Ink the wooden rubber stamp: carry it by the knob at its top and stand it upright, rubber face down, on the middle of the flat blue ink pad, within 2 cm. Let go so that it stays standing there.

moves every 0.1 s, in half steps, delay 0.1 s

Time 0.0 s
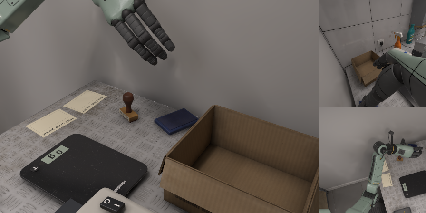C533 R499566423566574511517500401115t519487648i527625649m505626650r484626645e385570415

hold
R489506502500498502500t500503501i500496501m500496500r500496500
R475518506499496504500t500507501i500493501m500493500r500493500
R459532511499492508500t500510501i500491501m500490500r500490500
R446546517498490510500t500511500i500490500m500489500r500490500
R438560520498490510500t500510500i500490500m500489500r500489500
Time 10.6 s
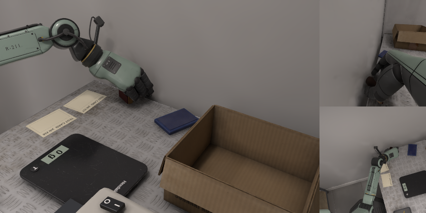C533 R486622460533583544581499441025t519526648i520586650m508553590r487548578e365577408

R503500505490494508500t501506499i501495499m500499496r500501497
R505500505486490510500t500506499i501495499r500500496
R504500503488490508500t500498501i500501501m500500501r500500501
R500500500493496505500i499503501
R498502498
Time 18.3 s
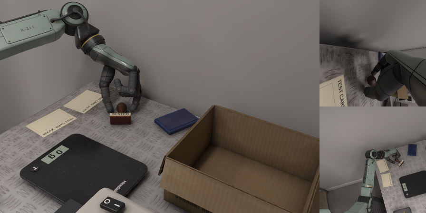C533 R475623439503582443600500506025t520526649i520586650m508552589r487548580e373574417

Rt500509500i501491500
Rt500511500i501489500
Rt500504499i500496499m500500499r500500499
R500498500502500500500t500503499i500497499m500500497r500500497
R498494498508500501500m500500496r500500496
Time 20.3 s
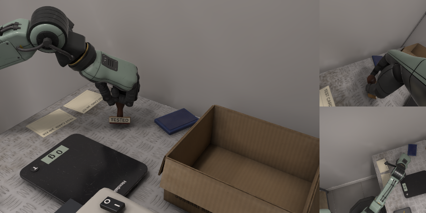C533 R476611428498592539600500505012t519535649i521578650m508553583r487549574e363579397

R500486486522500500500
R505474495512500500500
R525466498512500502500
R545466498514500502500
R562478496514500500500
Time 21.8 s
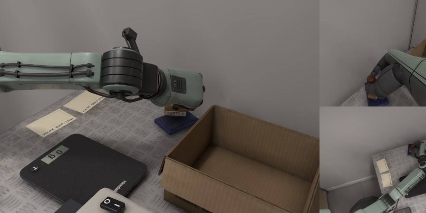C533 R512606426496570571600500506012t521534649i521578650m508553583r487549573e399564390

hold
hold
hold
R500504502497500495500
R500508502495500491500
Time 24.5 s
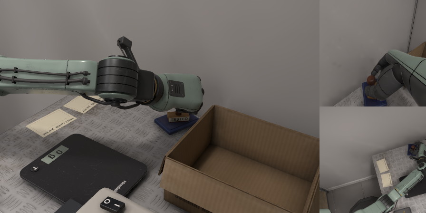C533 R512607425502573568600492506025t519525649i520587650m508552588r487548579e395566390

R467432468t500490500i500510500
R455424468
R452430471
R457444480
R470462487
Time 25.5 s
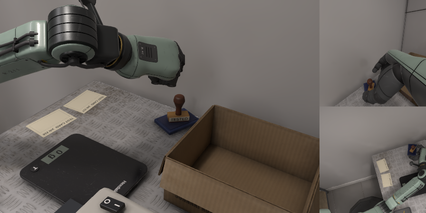C533 R498584415502573568600492506043t519514649i519599650m508553590r487548580e386571387

hold
hold
hold
hold
hold
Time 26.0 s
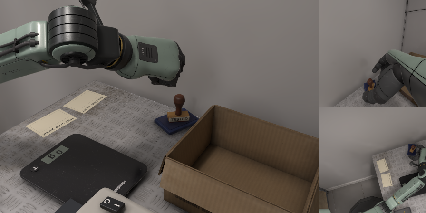C533 R498584415502573568600492506043t519514649i519599650m508553590r487548580e386571387

hold
hold
hold
hold
hold
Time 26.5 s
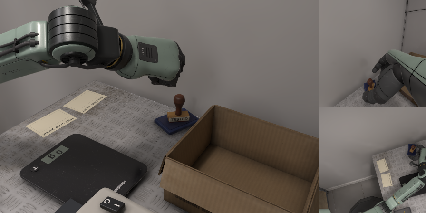C533 R498584415502573568600492506043t519514649i519599650m508553590r487548580e386571387

done
